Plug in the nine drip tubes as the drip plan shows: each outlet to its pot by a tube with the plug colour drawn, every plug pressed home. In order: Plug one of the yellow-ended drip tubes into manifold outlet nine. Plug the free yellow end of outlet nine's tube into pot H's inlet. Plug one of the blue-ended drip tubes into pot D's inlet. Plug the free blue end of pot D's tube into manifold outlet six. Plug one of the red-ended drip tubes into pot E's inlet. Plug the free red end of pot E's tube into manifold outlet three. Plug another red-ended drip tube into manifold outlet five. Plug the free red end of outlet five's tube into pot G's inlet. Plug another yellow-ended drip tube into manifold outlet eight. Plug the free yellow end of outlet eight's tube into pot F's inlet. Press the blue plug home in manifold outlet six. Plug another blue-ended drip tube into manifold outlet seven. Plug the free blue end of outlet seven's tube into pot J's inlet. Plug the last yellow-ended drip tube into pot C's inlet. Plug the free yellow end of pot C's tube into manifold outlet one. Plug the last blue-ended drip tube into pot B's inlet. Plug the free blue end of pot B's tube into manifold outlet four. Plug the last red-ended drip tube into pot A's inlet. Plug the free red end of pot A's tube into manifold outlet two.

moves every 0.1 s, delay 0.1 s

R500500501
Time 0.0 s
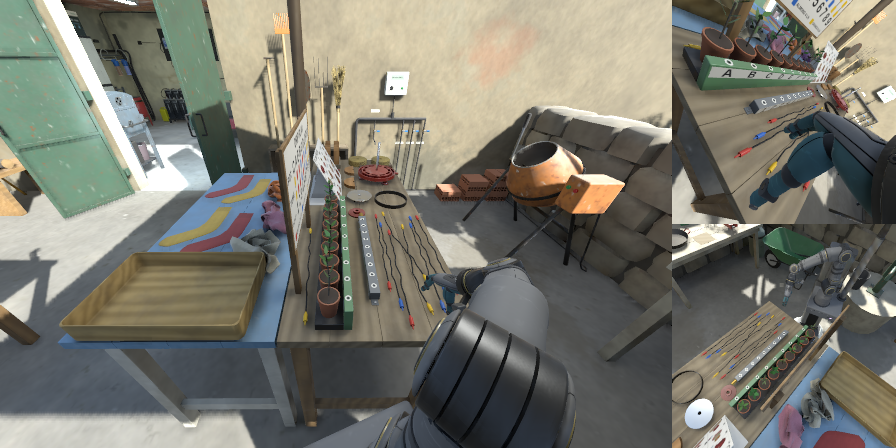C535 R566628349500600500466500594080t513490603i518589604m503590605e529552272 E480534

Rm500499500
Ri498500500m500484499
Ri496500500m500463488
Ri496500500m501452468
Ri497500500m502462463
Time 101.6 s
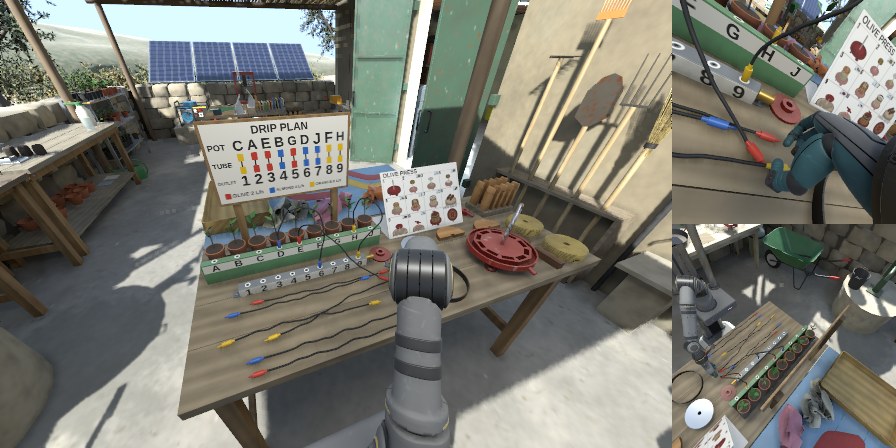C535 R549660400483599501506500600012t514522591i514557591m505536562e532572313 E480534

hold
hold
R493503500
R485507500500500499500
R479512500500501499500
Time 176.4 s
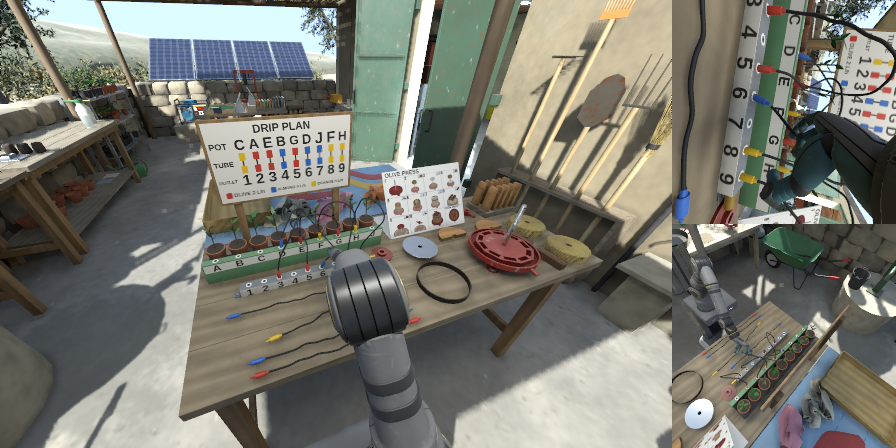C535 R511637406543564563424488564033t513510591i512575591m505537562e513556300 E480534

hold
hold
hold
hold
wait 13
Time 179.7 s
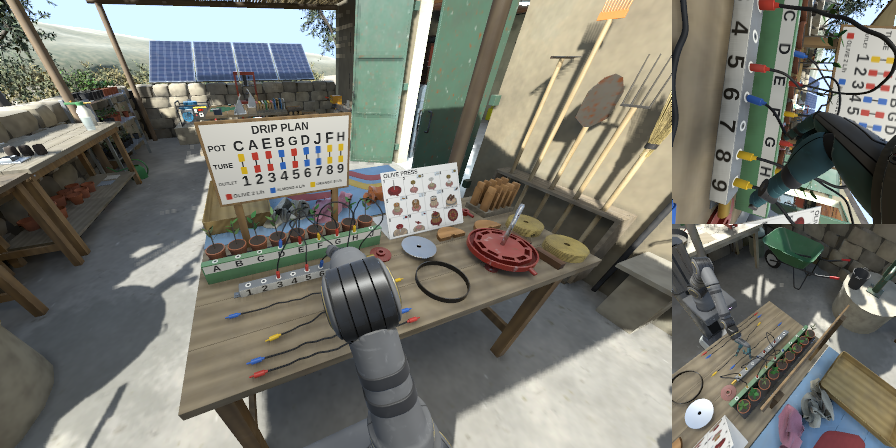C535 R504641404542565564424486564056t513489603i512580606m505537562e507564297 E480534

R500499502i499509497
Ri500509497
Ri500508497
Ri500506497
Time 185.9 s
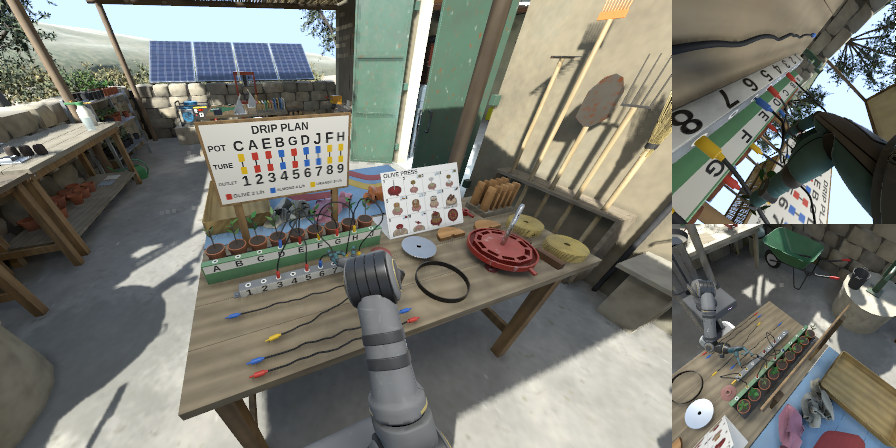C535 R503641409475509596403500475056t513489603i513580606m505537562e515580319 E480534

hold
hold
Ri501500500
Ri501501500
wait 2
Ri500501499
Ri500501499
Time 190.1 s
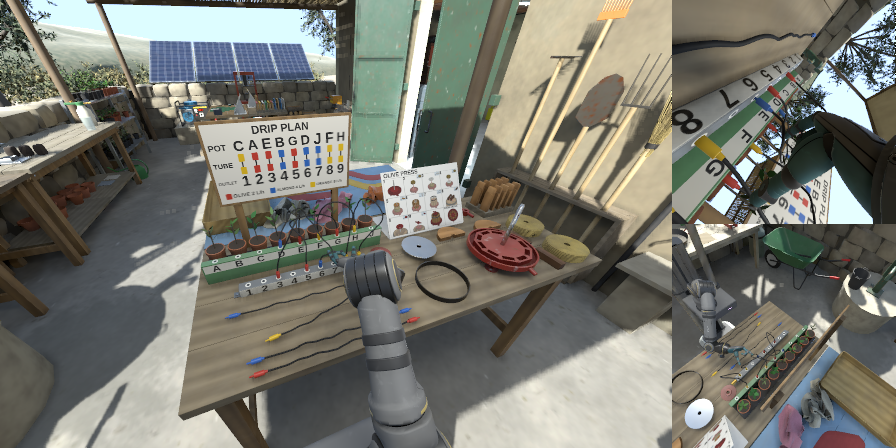C535 R503641409475509596403500475057t513489603i513581606m505537562e515580319 E480534

Ri500501500
Ri500499500
hold
Ri501498501
hold
Ri501498501
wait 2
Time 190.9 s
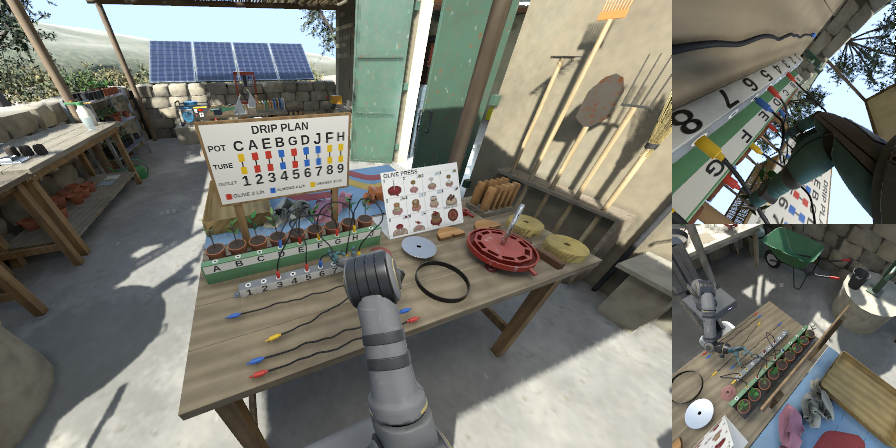C535 R503641409475509596403500475056t513489603i513579606m505537562e515580319 E480534

hold
Ri501500500
hold
Ri500501500
hold
hold
Ri500501499
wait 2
Ri501501500
hold
Ri501500500
Ri501499500
hold
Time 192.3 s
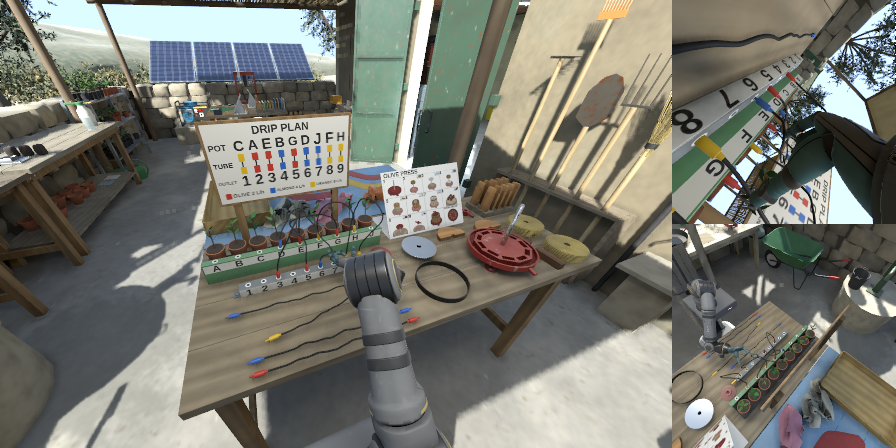C535 R503641409475509596403500475056t513489603i513581605m505537562e515580319 E480534

R500500499i501498501
R501501497
R501501495i501498501
R502501493
R502501492i500499500
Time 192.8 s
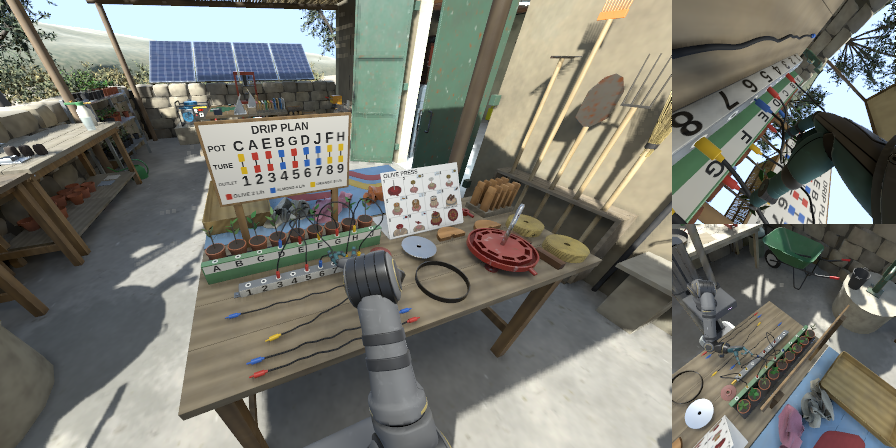C535 R503641408475509596403500475056t513489603i513579606m505537562e515580319 E480534

R503501492
R503502492
R503501492i500501500
R502501493i500508499
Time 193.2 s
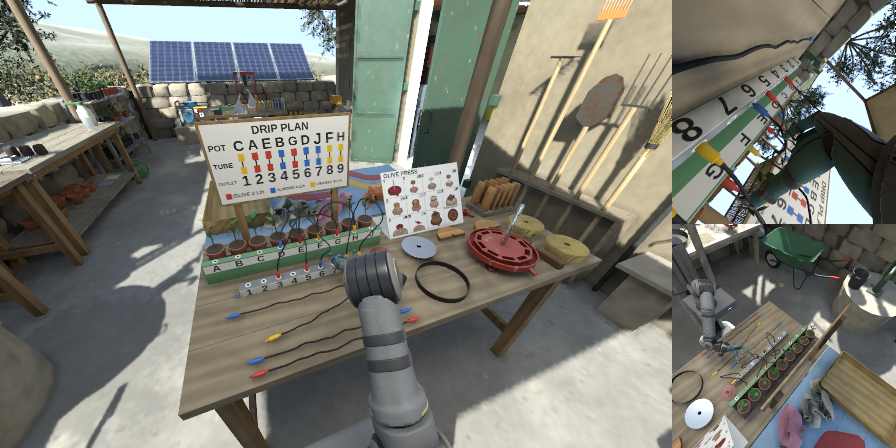C535 R504641405475509596403500475055t513489603i513578606m505537562e515579318 E480534

R502501493i500510498
R502501493
R502501493
R502501492
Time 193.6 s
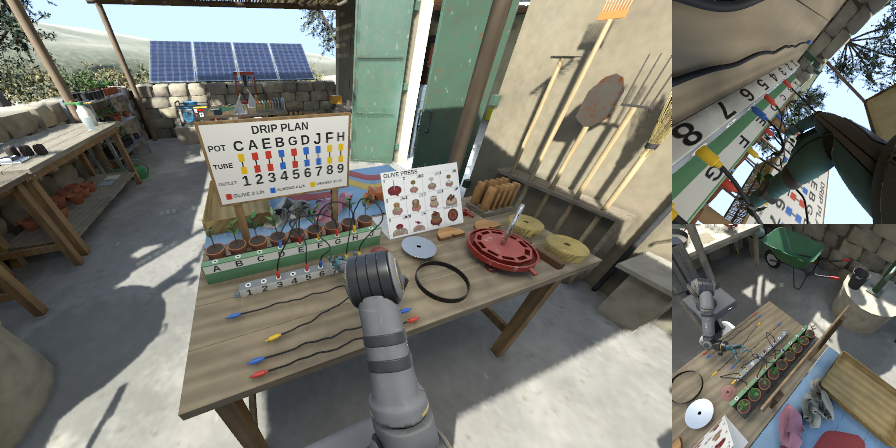C535 R504642403475509596403500475060t513489603i513588604m505537562e515578318 E480534

R502501492
R502501493
hold
hold
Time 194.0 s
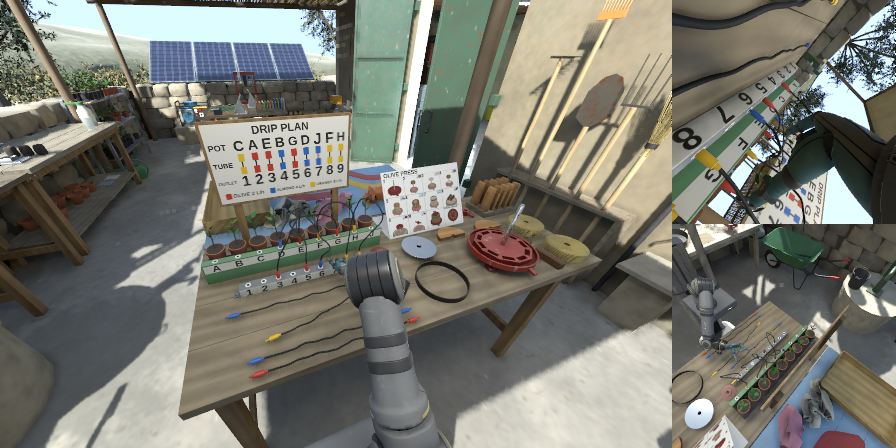C535 R505642401475509596403500475060t513489603i513589604m505537562e515577317 E480534

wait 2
R499500500t500508501i500496501
R498501500499500500500t500512498i499491499
R495502500498500500500t500515492i500489496
R493504500497499499500t500513488i500488489
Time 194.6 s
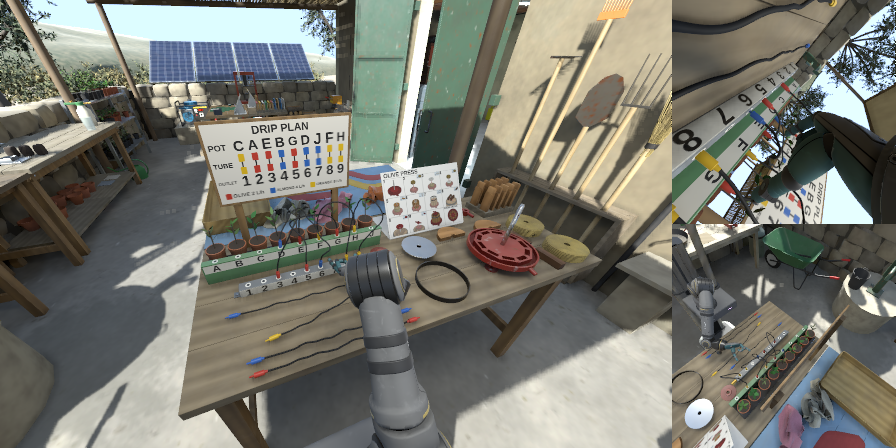C535 R505642400475509596403500475052t513496604i513584605m505537562e515577317 E480534

R491505500496499499500t500510488i500489487
R491505500495499499500t500511493i500490491
R490505500495500499500t501510497i501490496
R490505500495500499500i501490499
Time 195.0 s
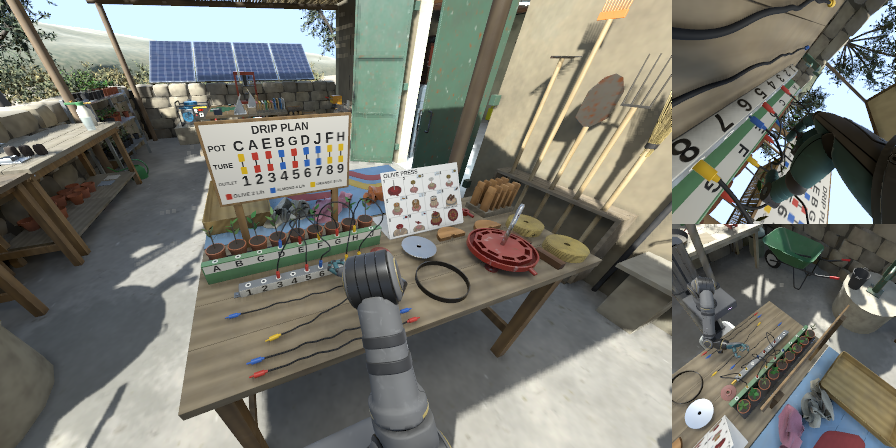C535 R502644400474513596403499474029t513511592i513568592m505537562e514577317 E480534

R490506500495500498500i501495500
R489506500495499498500t500501500i500495500
R490506500495499498500i500497500
R490505500495499499500
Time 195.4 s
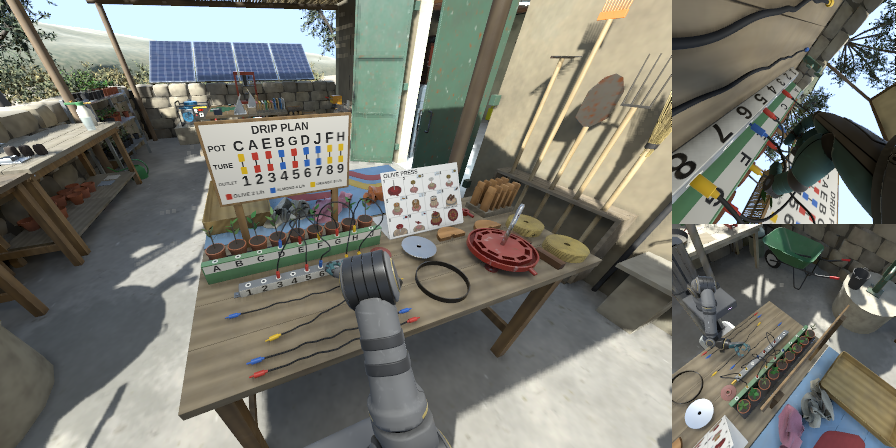C535 R499646400474519595404500474017t514518591i514560592m505537562e513577316 E480534

R490505500496500499500t500503500
R489505500496500499500t500502499i500498499
R489506500495500499500t500506498i501493498m500500498
R490506500495499499500t500501500i500499500m501500500
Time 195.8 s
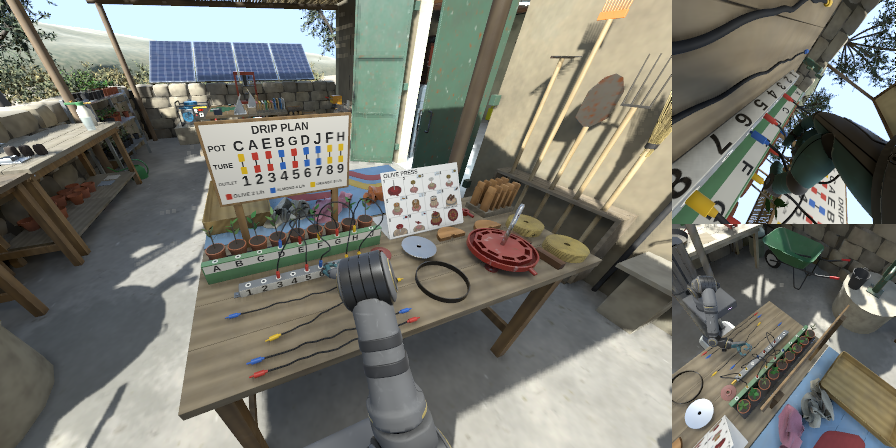C535 R496648400474523594404500473015t514520591i514557592m505537562e512577316 E480534

R490506500495499498500t501504499i501497499m500500499
R490506500495499498500t500500501i499503501m500500501
R491505501495500498500
R492504502495500499500i499503501m500500501
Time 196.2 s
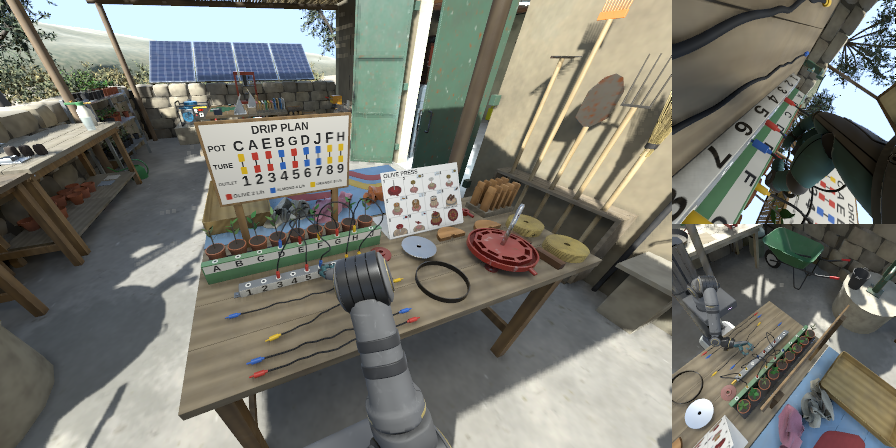C535 R492650400473529592404500472010t514523590i515554591m505537561e510577315 E480534

R493504503495500499500t500499500
R494504504495499499500
R494505504495499498500
R494505504495499498500
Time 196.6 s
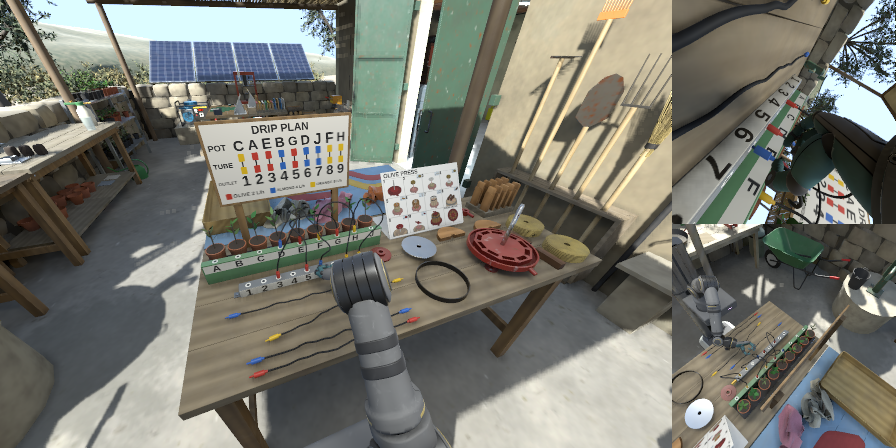C535 R490652401474534590404500472012t514522591i514557592m505537562e509577315 E480534

R494505504495500498500
R494505504495500499500
R495504504496500499500
R495504504496500499500
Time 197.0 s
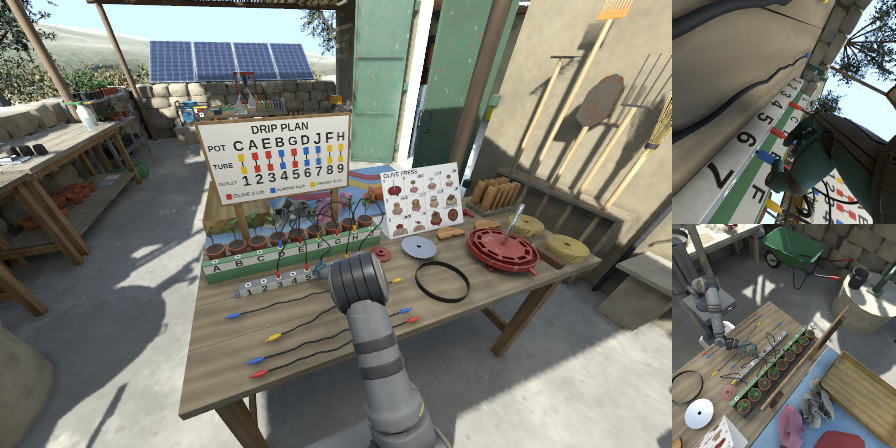C535 R488653402474539588404500472012t514522591i514557592m505537562e508578316 E480534

R496503503496499499500
R497502502
hold
R500500501
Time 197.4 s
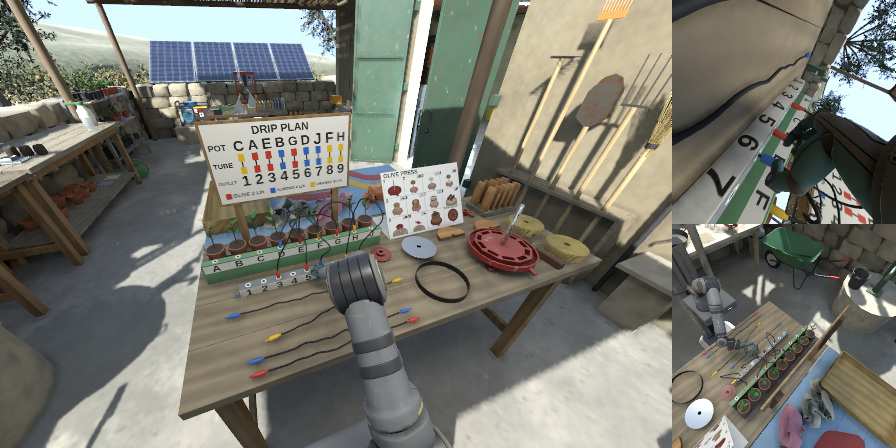C535 R486655403474543586404500471012t514522591i514557592m505537562e508579316 E480534

hold
hold
R499500503501500500500
R498501506
R497501510503501501500
